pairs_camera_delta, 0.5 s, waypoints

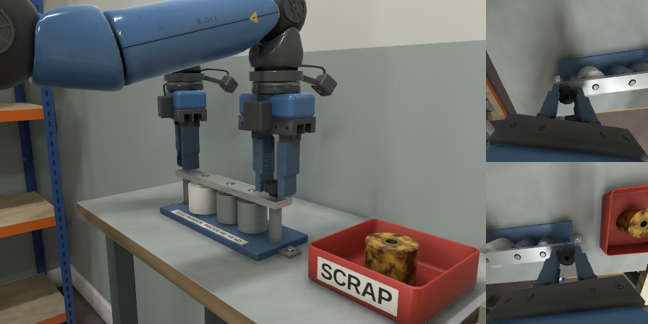R 45 30 563, 1 98 21, 69 14 -71, 30. L -98 -3 732, 1 98 21, 37 19 -91, 30. Base. Camera 239, -1 -98 -21

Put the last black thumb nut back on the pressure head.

R: position x=+0 y=+0 z=+0 rotation rx=-0.3 ry=-25.8 rz=-5.3 grip=+12 | L: position x=-3 y=-1 z=+0 rotation rx=-0.3 ry=-25.4 rz=-5.4 grip=+14 | base forward=+0 left=+0 turn_left=+0.0
